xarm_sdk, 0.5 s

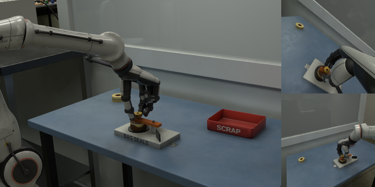R 518 -7 84, 0 1 -100, 100 5 0, 34, tips 21 39 177, 33 94 178, 9 94 178, -14 58 92, -31 56 84. Base. Camera -379 -959 569, 66 69 -30, 71 -70 -5
arm.set_servo_cartesian([518.3, -7.1, 84.2, -179.9, -0.4, 93.1])
arm.set_gripper_position(211)
arm.move_thumb(21.1, 38.6, 176.8)
arm.move_index(33.4, 93.8, 177.8)
arm.move_middle(9.2, 93.7, 177.7)
arm.move_ring(-13.7, 57.6, 92.3)
arm.move_little(-30.6, 56.1, 83.6)
base.move(0.0, 0.0, 0.0)

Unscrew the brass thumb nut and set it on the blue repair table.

arm.set_servo_cartesian([517.7, -5.8, 85.6, -179.8, -0.1, 66.8])
arm.move_thumb(21.4, 39.4, 176.8)
arm.move_index(33.4, 93.9, 177.8)
arm.move_middle(9.2, 93.9, 177.8)
arm.move_ring(-13.7, 57.6, 93.4)
arm.move_little(-29.6, 55.1, 84.7)
